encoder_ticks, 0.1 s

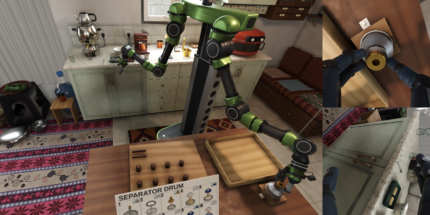R joints 49 11 106 0 -105 0, 445 -648 152, 50 -60 -62, 40 -47 79, 126, tips 0 -75 146, 12 74 147, -12 74 147. L joints 94 34 69 33 -81 125, 100 843 108, 0 -1 -100, 80 60 -1, 34, tips 0 26 145, 12 -25 147, -12 -26 146. Torso joints 597. Base. Camera 862 849 902, -43 -64 -64, -86 51 6
2610,2171,3259,2043,849,2051,126,0,-75,146,12,74,147,-12,74,147,3112,2433,2836,2420,1131,3466,34,0,26,145,12,-25,147,-12,-26,146,597,0,0,2048

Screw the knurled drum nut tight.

2610,2171,3259,2043,849,2051,126,0,-75,146,12,74,147,-12,74,147,3079,2383,2917,2217,1264,3836,34,0,26,145,12,-25,147,-12,-26,146,597,0,0,2048
